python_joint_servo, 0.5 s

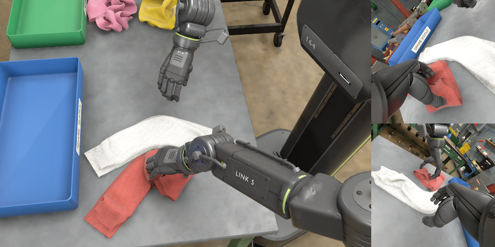R joints 108 66 -125 137 53 -43 48, 408 -164 921, 0 0 -100, 79 61 0, 40, tips 13 13 104, 17 66 105, 4 66 106, -10 66 102, -23 68 92. L joints 97 24 -122 100 62 -33 48, 513 1 862, -2 3 -100, -68 73 4, 61, tips 13 -3 105, 17 -76 105, 3 -77 105, -10 -77 102, -24 -77 91. Torso joints 704. Base. Camera 660 309 1626, -26 -46 -85, -89 46 3
right.servo_j([1.882, 1.153, -2.180, 2.388, 0.921, -0.758, 0.842])
right.gripper.move(0.040)
right.move_thumb(0.013, 0.013, 0.104)
right.move_index(0.017, 0.066, 0.105)
right.move_middle(0.004, 0.066, 0.106)
right.move_ring(-0.010, 0.066, 0.102)
right.move_little(-0.023, 0.068, 0.092)
left.servo_j([1.696, 0.417, -2.122, 1.752, 1.085, -0.568, 0.842])
left.gripper.move(0.061)
left.move_thumb(0.013, -0.003, 0.105)
left.move_index(0.017, -0.076, 0.105)
left.move_middle(0.003, -0.077, 0.105)
left.move_ring(-0.010, -0.077, 0.102)
left.move_little(-0.024, -0.077, 0.091)
torso.move(0.704)
base.move(0.000, 0.000, 0.000)

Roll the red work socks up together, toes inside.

right.servo_j([1.884, 1.153, -2.179, 2.389, 0.924, -0.760, 0.842])
right.move_thumb(0.013, 0.012, 0.105)
left.servo_j([1.678, 0.465, -2.108, 1.790, 0.980, -0.538, 0.890])
left.gripper.move(0.055)
left.move_thumb(0.013, -0.006, 0.105)
left.move_index(0.017, -0.071, 0.105)
left.move_middle(0.003, -0.071, 0.105)
left.move_ring(-0.010, -0.071, 0.102)
left.move_little(-0.024, -0.071, 0.092)
